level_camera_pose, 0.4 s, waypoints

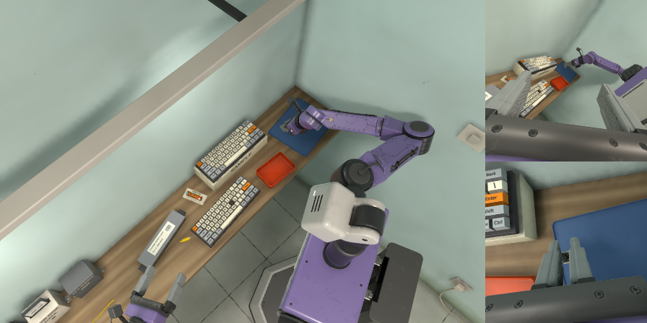R 142 1282 798, -40 84 36, 67 0 74, 15. L -227 991 166, 34 14 93, 88 -41 -26, 94. Base. Camera 1376, -2 89 45, 100 3 0
R535821449460584536567500574015 L443748291534514593588459474094 B500500500

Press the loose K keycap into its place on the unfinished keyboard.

R526820437447584512522500598013
